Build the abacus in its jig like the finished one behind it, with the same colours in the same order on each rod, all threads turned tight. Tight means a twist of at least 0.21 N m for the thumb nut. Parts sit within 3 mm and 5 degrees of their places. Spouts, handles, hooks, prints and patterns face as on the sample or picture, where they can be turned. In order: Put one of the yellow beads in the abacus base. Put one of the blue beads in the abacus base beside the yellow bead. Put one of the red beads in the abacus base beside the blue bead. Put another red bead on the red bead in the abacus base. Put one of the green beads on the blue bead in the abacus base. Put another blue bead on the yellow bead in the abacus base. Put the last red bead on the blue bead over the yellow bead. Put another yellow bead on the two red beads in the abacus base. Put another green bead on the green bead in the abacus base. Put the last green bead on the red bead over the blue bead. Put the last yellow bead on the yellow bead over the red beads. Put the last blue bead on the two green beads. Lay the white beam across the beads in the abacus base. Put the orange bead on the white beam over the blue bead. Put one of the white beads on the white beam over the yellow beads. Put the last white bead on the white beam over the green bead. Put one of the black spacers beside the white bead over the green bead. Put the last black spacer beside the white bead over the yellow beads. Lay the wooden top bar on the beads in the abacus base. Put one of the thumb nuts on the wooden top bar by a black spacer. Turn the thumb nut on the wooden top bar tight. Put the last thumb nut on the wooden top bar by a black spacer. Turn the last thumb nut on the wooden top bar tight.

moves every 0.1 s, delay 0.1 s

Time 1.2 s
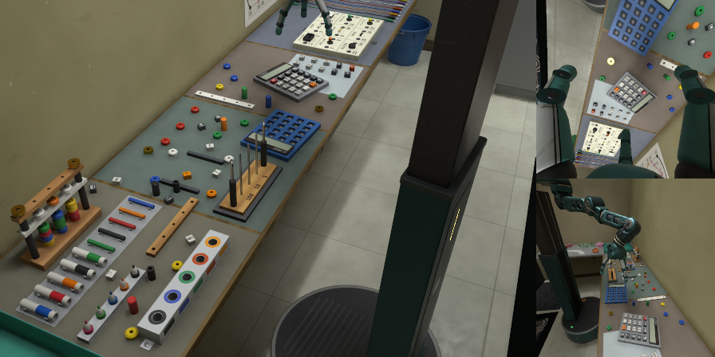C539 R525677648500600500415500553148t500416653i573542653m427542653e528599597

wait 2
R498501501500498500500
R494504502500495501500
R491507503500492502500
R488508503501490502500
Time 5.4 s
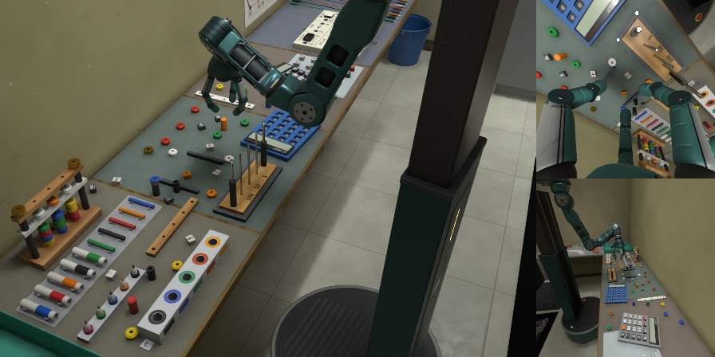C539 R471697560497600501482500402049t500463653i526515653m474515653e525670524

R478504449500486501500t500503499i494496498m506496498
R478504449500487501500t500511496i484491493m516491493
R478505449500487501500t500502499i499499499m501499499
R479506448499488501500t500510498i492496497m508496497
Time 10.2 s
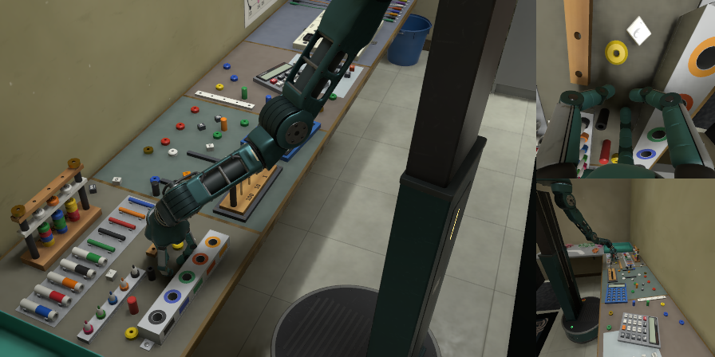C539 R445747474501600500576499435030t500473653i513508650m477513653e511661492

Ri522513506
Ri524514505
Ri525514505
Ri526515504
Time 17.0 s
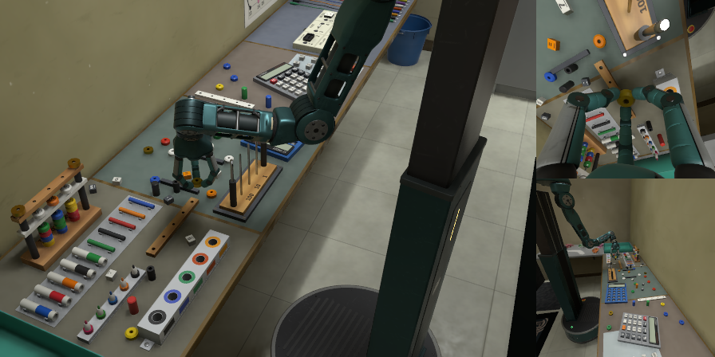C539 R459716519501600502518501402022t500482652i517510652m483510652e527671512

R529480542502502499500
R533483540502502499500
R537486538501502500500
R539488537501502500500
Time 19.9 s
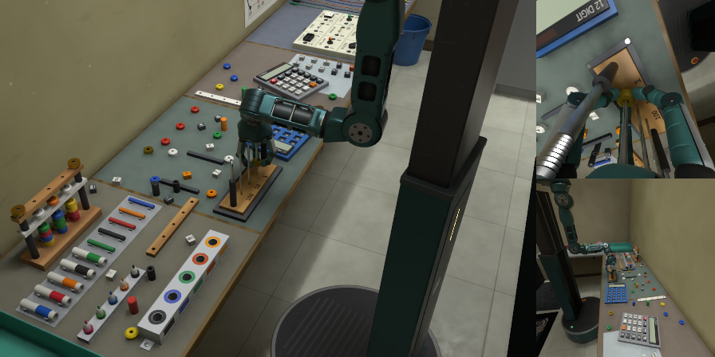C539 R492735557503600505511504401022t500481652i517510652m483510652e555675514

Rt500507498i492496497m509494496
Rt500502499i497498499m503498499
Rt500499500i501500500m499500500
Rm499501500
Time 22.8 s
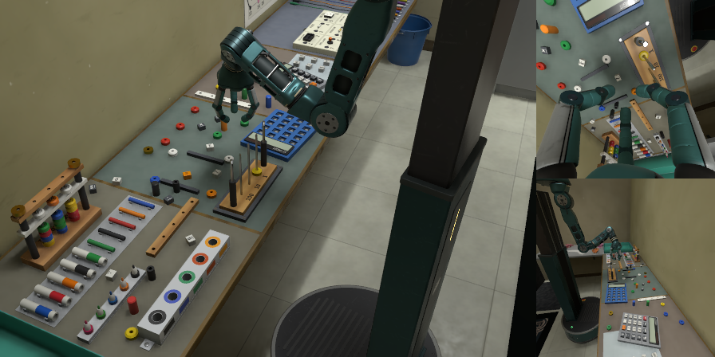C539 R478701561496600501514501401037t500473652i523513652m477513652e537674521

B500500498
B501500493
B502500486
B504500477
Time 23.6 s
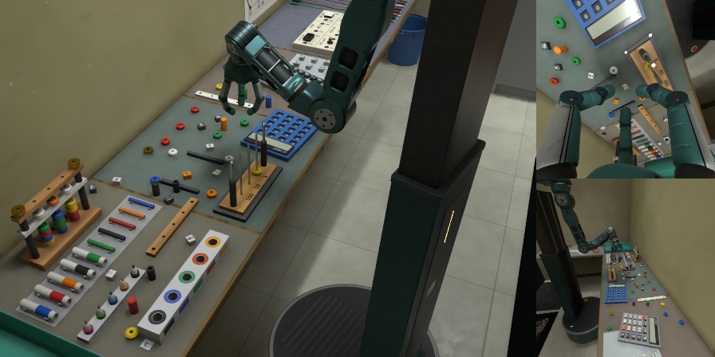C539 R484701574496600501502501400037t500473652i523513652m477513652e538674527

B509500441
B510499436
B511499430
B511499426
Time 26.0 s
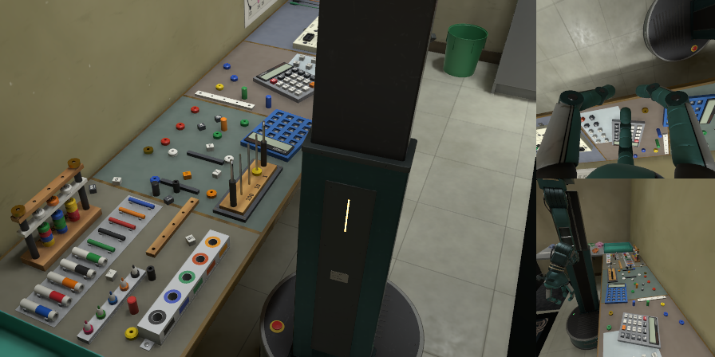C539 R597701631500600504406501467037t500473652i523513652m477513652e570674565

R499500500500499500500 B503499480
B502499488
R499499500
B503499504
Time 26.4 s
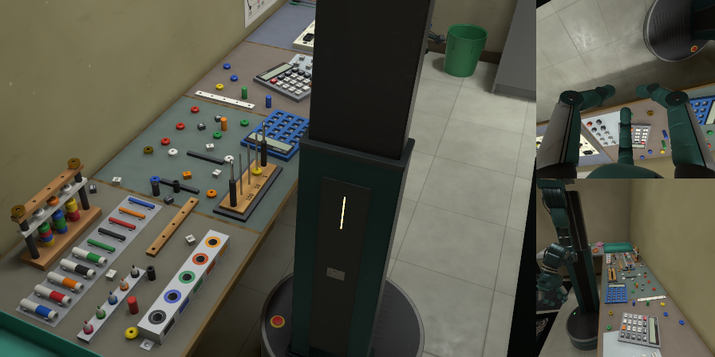C539 R601701630500600504405501470037t500473652i523513652m477513652e572674565

B508500514
B514500526
B520500538
R500502503 B526501548
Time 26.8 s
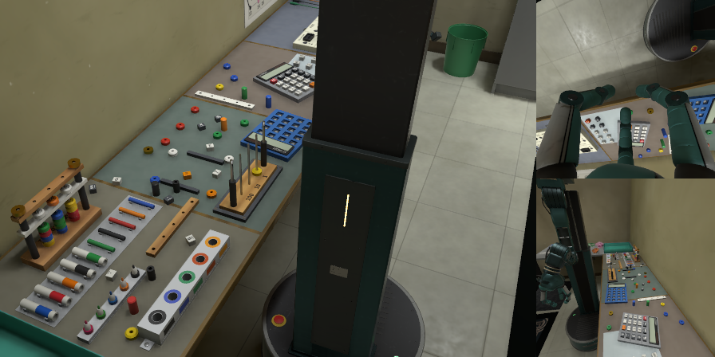C539 R598701637500600505407501465037t500473652i523513652m477513652e572674570

B530501558
B534502565
R499500500 B538502572
B542503579
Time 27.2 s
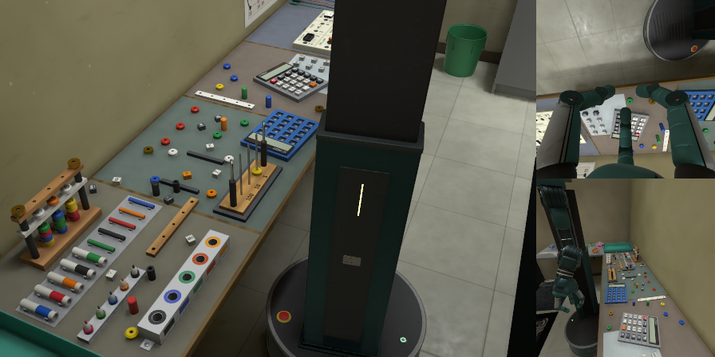C539 R584701654499600504414501449037t500473652i523513652m477513652e569674585

R499500501 B544504584
B546504587
B548504588
B549505588
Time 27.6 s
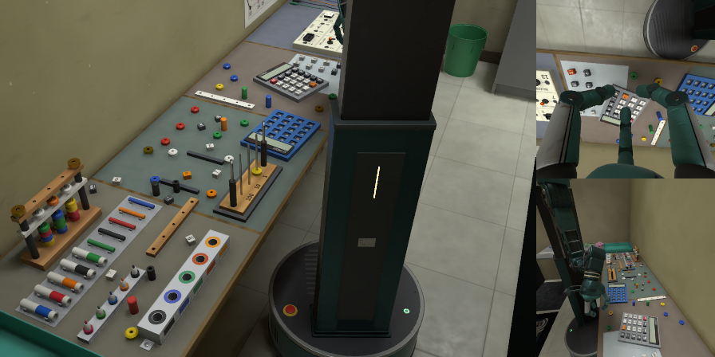C539 R559701675498600504428501431037t500473652i523513652m477513652e562674603

B549505589
B548505586
B546504582
B544504578
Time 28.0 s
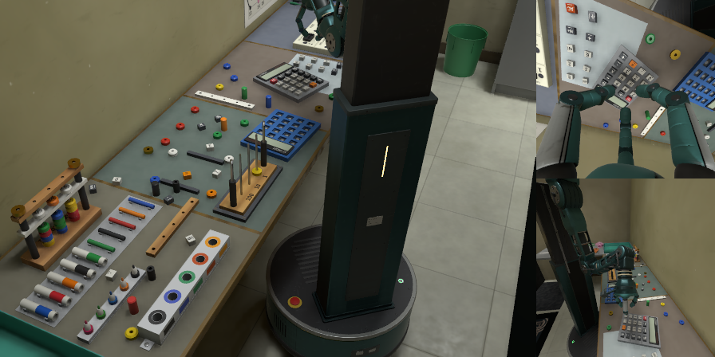C539 R529701689497600503447501415037t500473652i523513652m477513652e549674620

B542504572
B538503566
B534503558
B529503550
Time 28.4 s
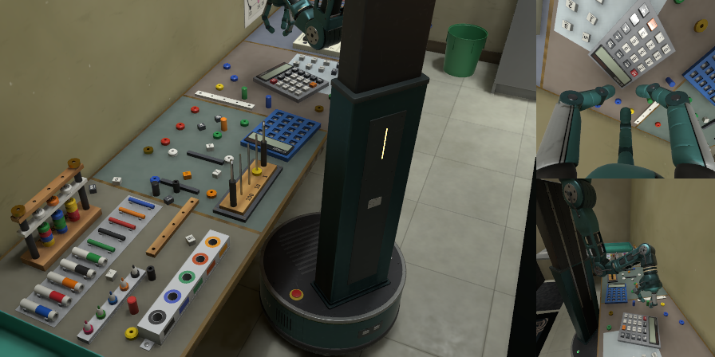C539 R503701695497600502465501406037t500473652i523513652m477513652e536674631

B525502542
B519502531
R502499499 B514502522
B508501514
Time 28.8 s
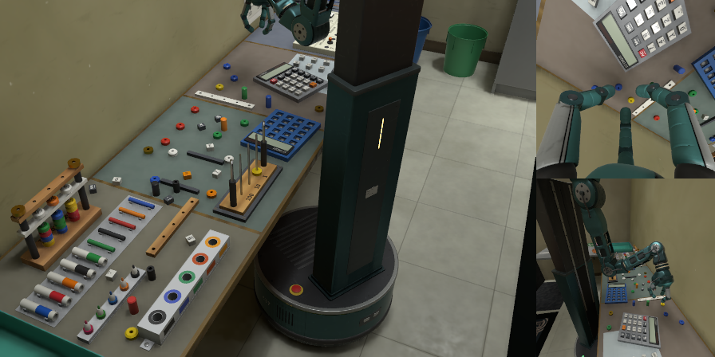C539 R489701696497600502475501403037t500473652i523513652m477513652e529674636

R502500500
hold
hold
hold
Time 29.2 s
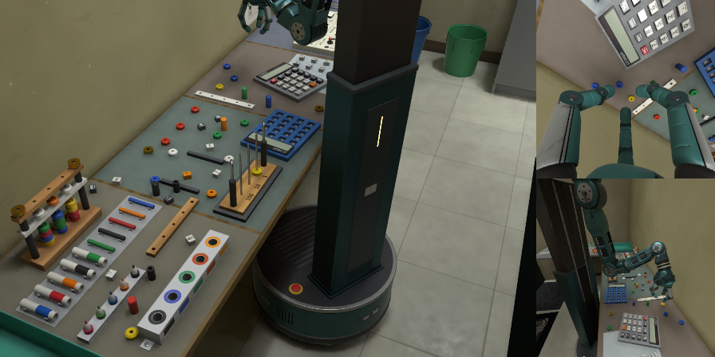C539 R489701696496600502475501403037t500473652i523513652m477513652e528674637

hold
hold
hold
hold
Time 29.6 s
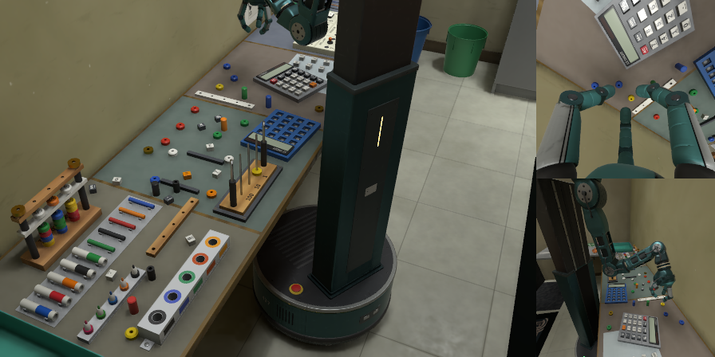C539 R488701696496600502476501403037t500473652i523513652m477513652e528674637

hold
B500500500
hold
hold
R492508507500498500500
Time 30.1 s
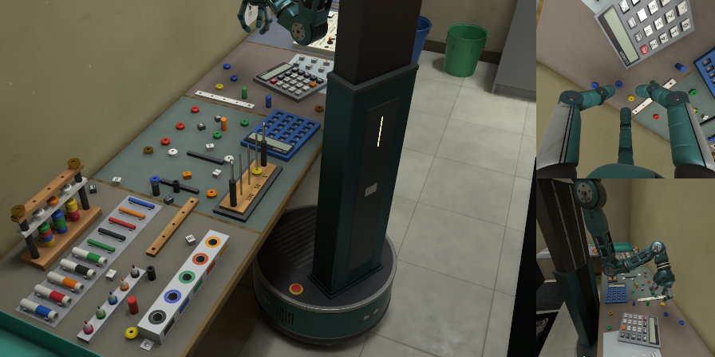C539 R488701696496600502476501403037t500473652i523513652m477513652e528674637

R483517515500495500500
R472527524500493500500
R466532530501492500500
R463535532501491500500
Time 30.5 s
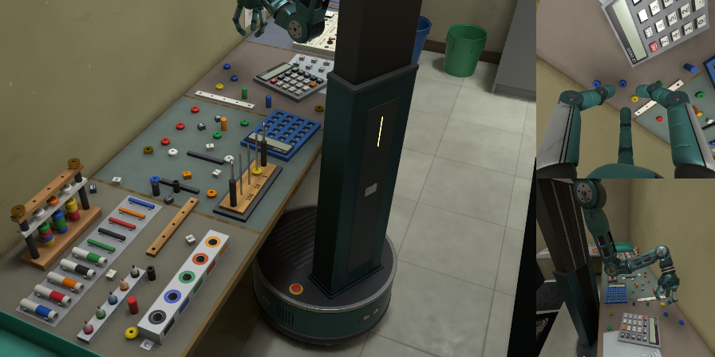C539 R480709703497600501483501401037t500473652i523513652m477513652e523672642

R463536531501491500500
R465538530501491501500
R468539528501491501500
R476537521501493501500
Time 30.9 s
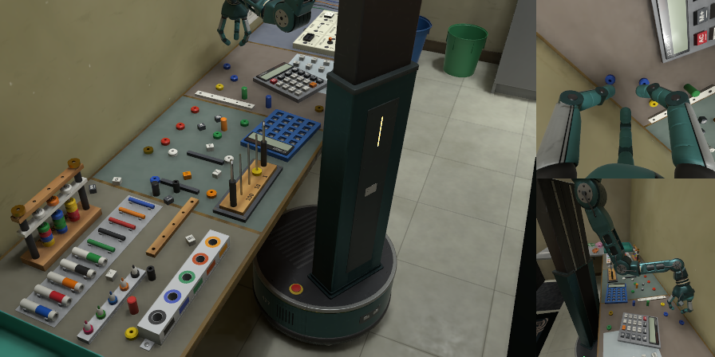C539 R466724715497600501495501400037t500473652i523513652m477513652e513666652

R485532513
R493520506501498501500
hold
hold
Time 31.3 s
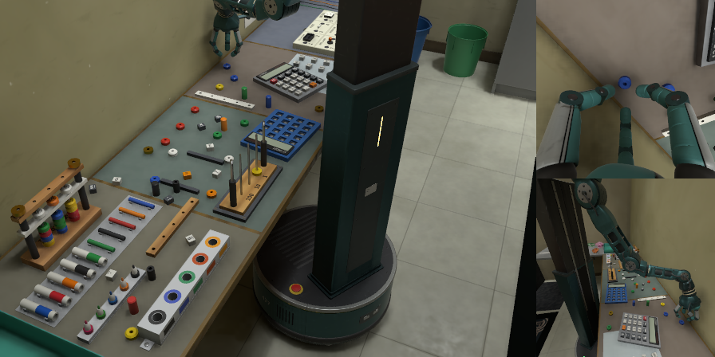C539 R460735720497600502501502400037t500473652i523513652m477513652e508663656

hold
hold
hold
R500510500
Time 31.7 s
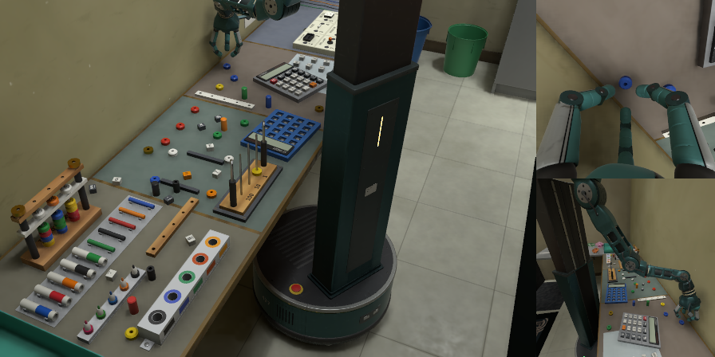C539 R460735720496600502501502400037t500473652i523513652m477513652e509663656

R500520500500501500500
R500525500
R499523501
R499521501
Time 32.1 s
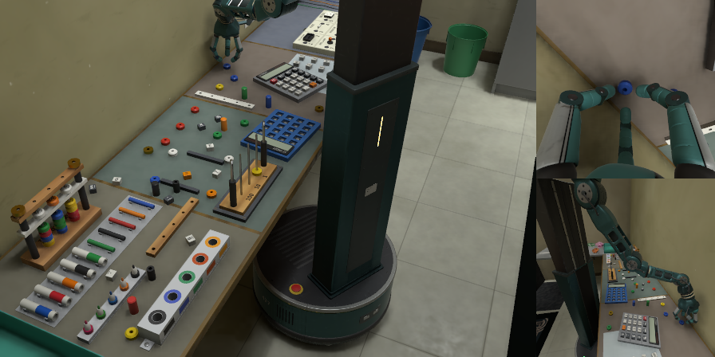C539 R460743720496600502500502400037t500473652i523513652m477513652e506661659

R499518501500500500500
R500511500
hold
hold
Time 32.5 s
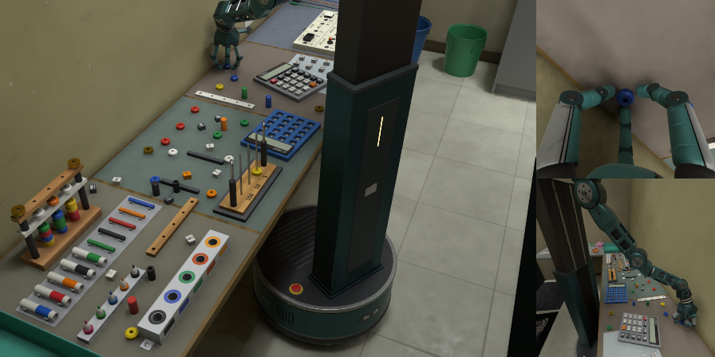C539 R460749720496600502500502400037t500473652i523513652m477513652e502657662

Rt500502500i498499500m502499500
Rt500504500i496498500m504498500
Rt500504500
Rt500504500i496498500m504498500
Rt500504500i496498500m504498500
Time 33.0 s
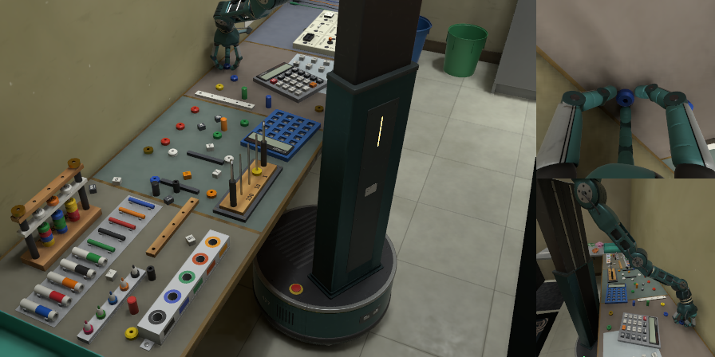C539 R460749720496600502500502400030t500477652i520511652m480512652e502657662

Rt500500501i499500500m501500500
Rt500504498i495497497m506497497
Rt500509496i488493494m512493494
Rt500514493i483490490m517490490
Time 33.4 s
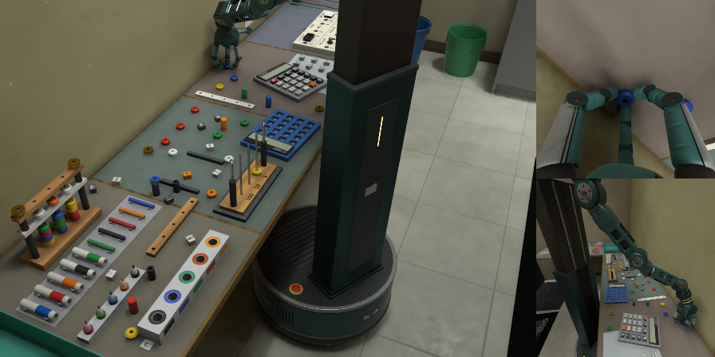C539 R460749720496600502500502400025t500479652i518510652m482510652e502657662

Ri484491491
Ri485491492m516491492
Rt500511495
hold
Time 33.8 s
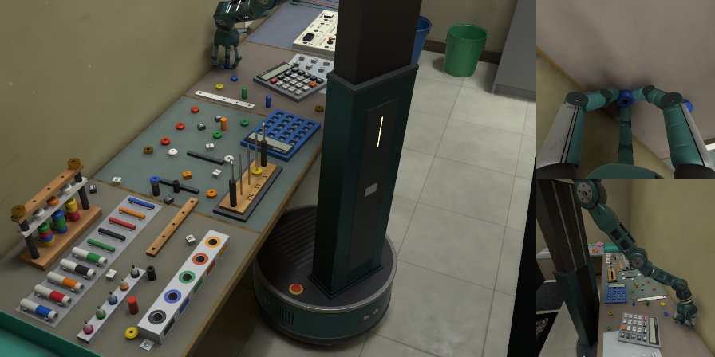C539 R460749720496600502500502400022t500481651i516510651m483510651e502657662

R500498500
R500487500
R501474498
R503464490500498500500
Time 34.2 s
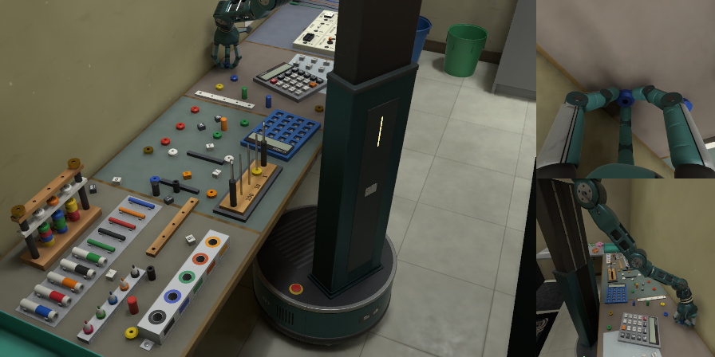C539 R460746720496600502500502400022t500481651i516510651m483510652e506661659

R504461481500496500500
R505463468500493500500
R506467458500490499500
R507473450500489499500
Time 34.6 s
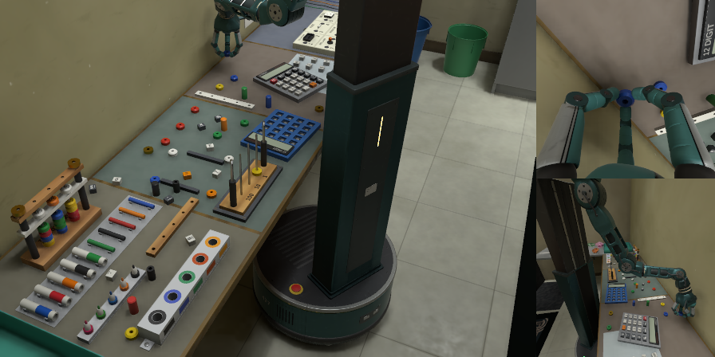C539 R462730711496600502507502400022t500481651i516510651m483510652e516669646

R507477447500488499500
R507482444499488499500
R508487443499488499500
R508491443500489500500
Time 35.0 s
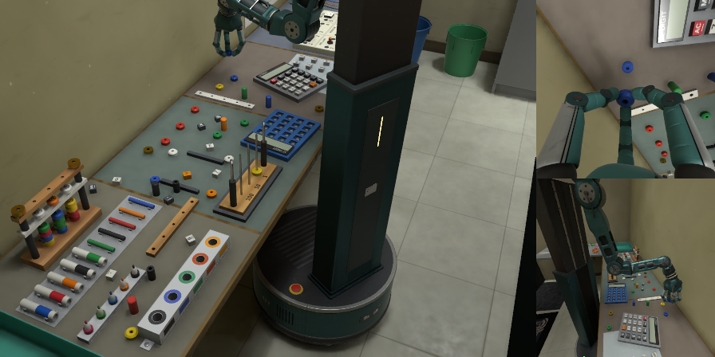C539 R465721689497600502523503403022t500481651i516509651m483510652e527674634

R508493443500489500500
R508493443499489499500
R508494443499489499500
R507494442499489499500
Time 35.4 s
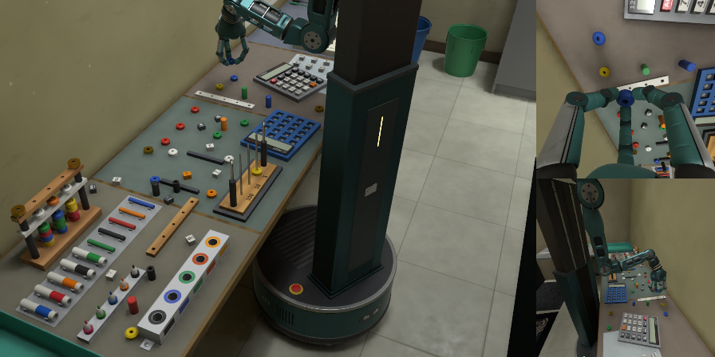C539 R469718666497600502538503408022t500481651i516510651m483510651e539675626

R507494442499489499500
R507494442499489499500
R508494443499489499500
R508494443499489499500
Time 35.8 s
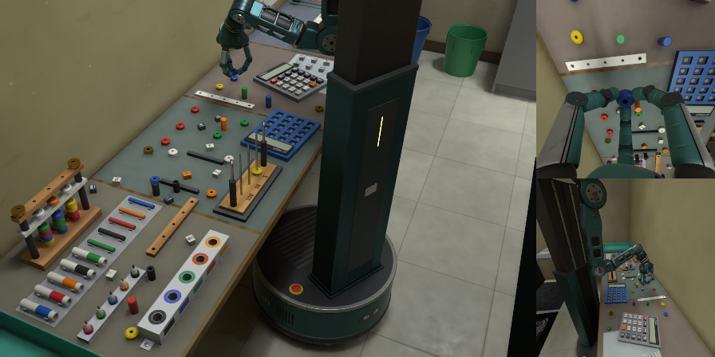C539 R472715642498600502552503415022t500481651i516510651m483510651e547675626

R507494442499489499500
R507494442499489499500
R507493442499489499500
R507493442499489499500
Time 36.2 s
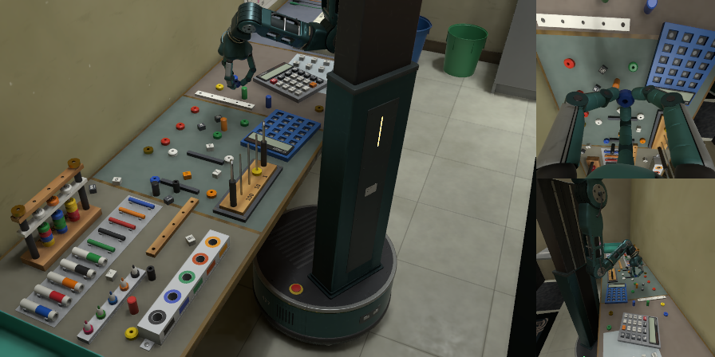C539 R476712619499600502565502424022t500481651i516510651m483510651e546675628

R507494442499489499500
R507494441499489499500
R507494441499489499500
R507493441499489499500
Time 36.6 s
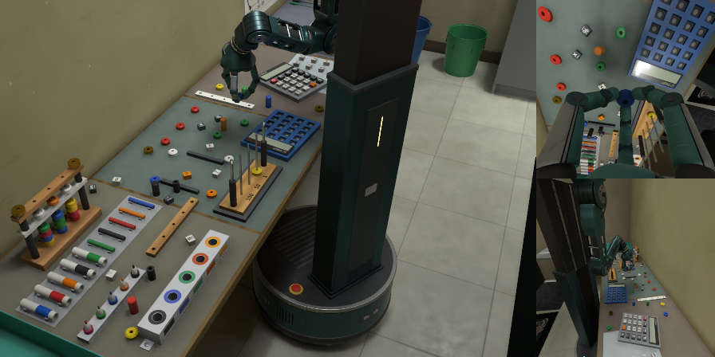C539 R479709596499600501576501435022t500481651i516510651m483510651e538675624

R507493442499489499500
R507494441499489500500
R508494442499489500500
R509495442499490500500
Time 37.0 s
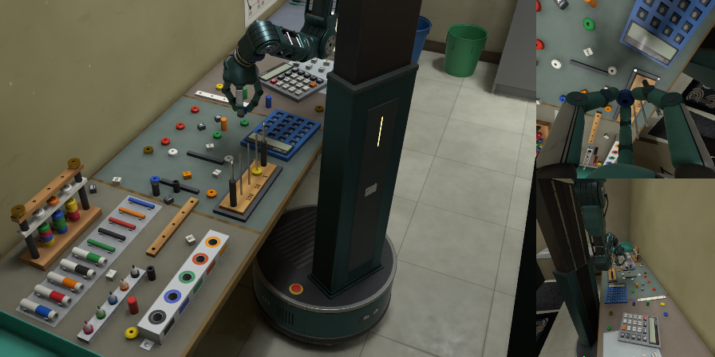C539 R483707572499600501586501448022t500481651i516509651m483510651e531674612

R509496443499491499500
R509500450499493499500
R508505460499495500500
R506507475
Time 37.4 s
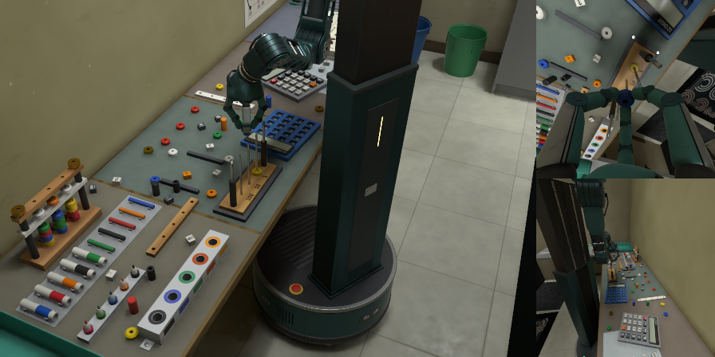C539 R487706550500600501591500459022t500481651i516509651m483510651e528670598

hold
hold
hold
hold
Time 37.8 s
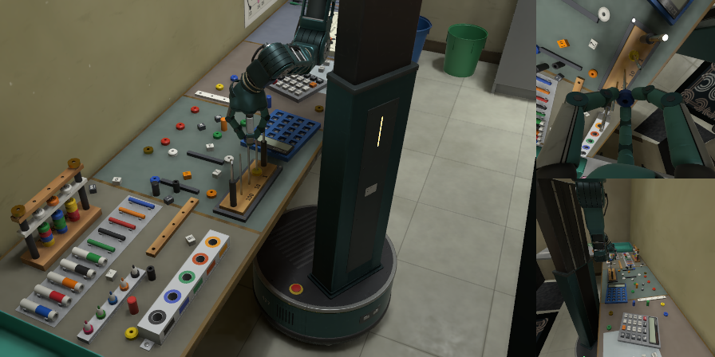C539 R488708546500600500591500460022t500481651i516509651m483510651e528670597

hold
R499502500500499499500
R497505500
R498508500
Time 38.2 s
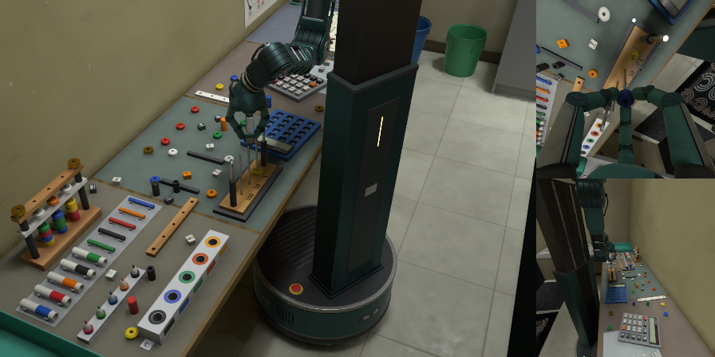C539 R488708546501600500592499460022t500481651i516509651m483510651e528670597

R499510500
R500514500
R500519500
R500528501
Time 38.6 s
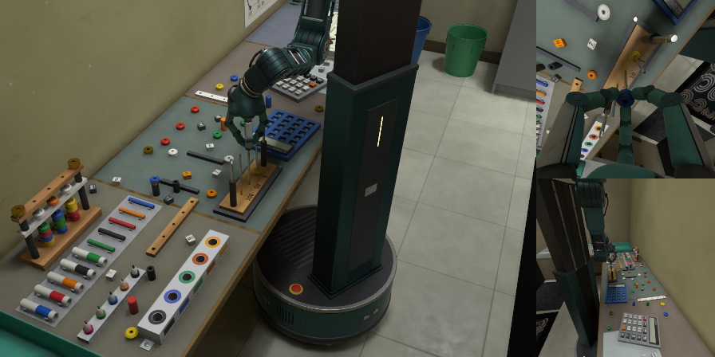C539 R487713546501600500592499460022t500481651i517510651m483510652e528670598

R500536501
R500540501m516491491
R500539500
R500531500
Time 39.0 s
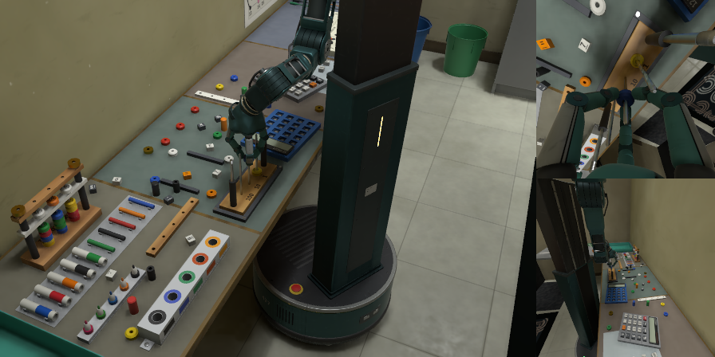C539 R487728546501600500592499460022t500481651i516510651m483510652e529671600

R500522500
R500511500
hold
hold
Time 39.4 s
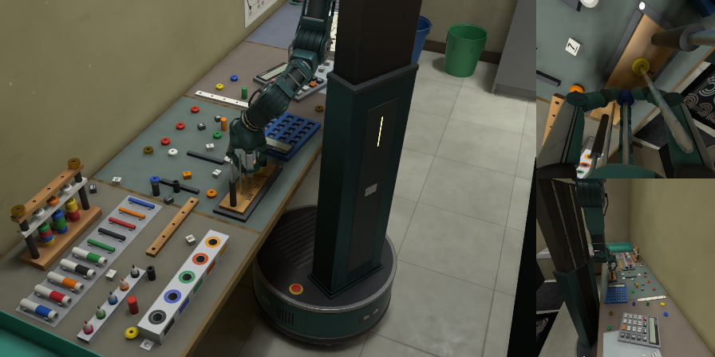C539 R487736546501600500592499460022t500481651i516510651m483510651e529671599

hold
Rt500506498i492495497m508495496
Rt500499500i499500500m501500500
Ri501500500m499500500
Rt500498500i501501500m499501500
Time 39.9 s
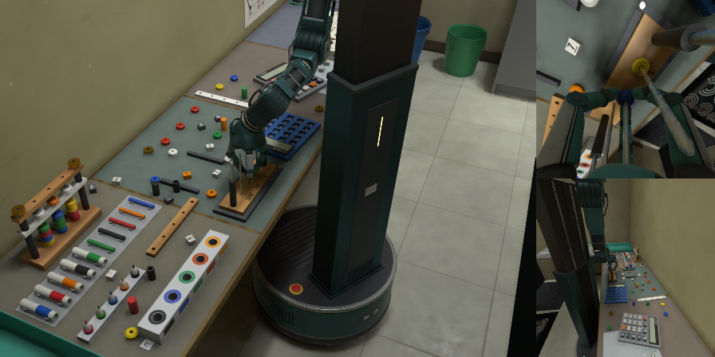C539 R487736546501600500592499460024t500479652i517510652m483510652e529671599

Ri502501499m498501499
Rt500498500m498501500
Rt500498500i502501500m498501500
Rm498501500
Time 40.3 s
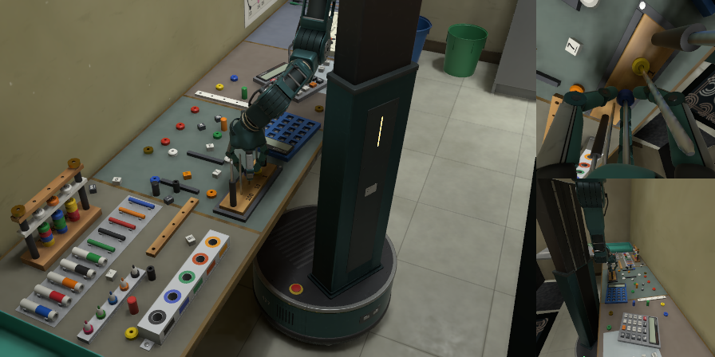C539 R487736546501600500592499460028t500477652i519511651m481511652e529671599

Rt500498500i503501501m497502500
Rt500498501
Rt500498501i503501501m498501501
hold
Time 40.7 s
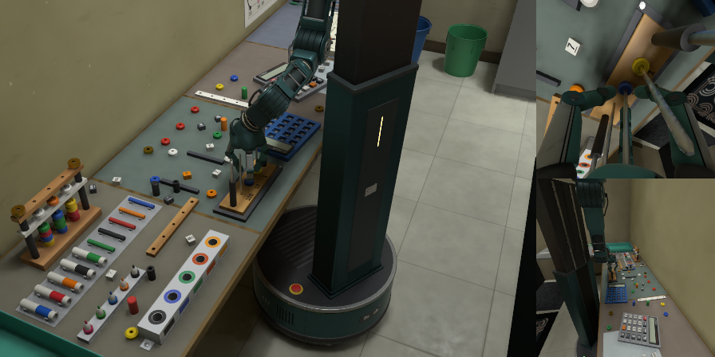C539 R487736546501600500592499460035t500474653i522513652m478513652e529671599

R500493500t500499500
R500481500
R500466500
R500452501
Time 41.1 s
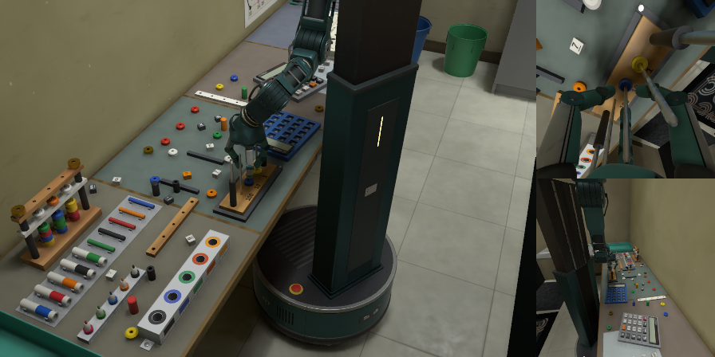C539 R487728546501600500592499460036t500474653i523513652m477513653e529671600

R499445501501500501500
R497444503
R488457510
R472479523
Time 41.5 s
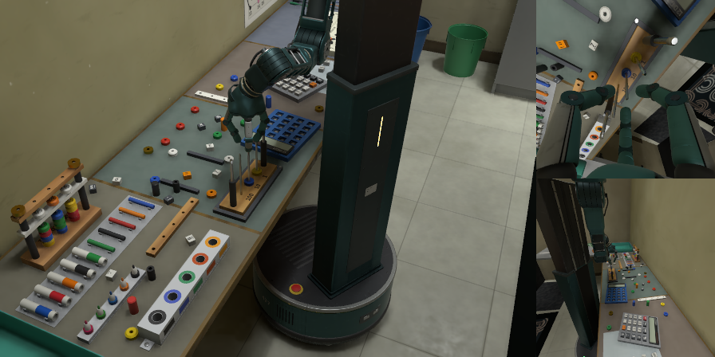C539 R485707548499600500592501460036t500474653i523513652m477513653e528670598

R460500533
R456512537500501500500
R456516536
R457517535
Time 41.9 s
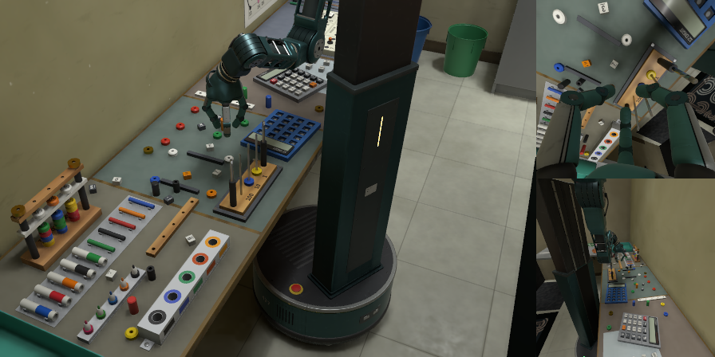C539 R468710561500600500591500460036t500474653i523513652m477513653e523671604

R458518534
R458518535
R457518535
R457518535
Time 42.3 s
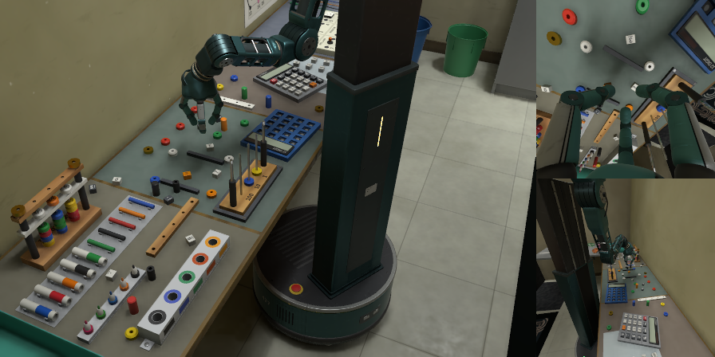C539 R451717576500600500592500460036t500474653i523513652m477513653e518671608

R457519535
R457519535
R458520534
R459521533
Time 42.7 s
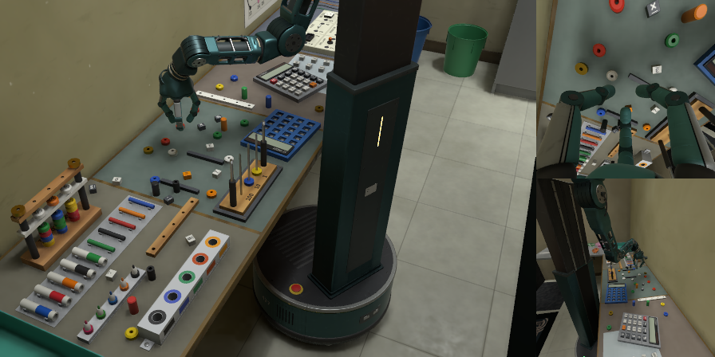C539 R433725590500600500591500460036t500473653i523513652m477513653e509668611

R464524528
R474525520
R485521512
hold
